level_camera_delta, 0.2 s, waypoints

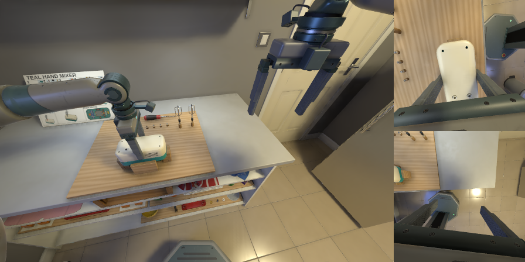R 225 213 314, 0 100 0, 100 0 0, 128. L -231 427 355, 0 100 0, 20 0 -98, 93. Base. Camera 1407, 0 69 73, 100 0 0

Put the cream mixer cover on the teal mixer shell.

R500500500 L500502500500500500515 B500500500
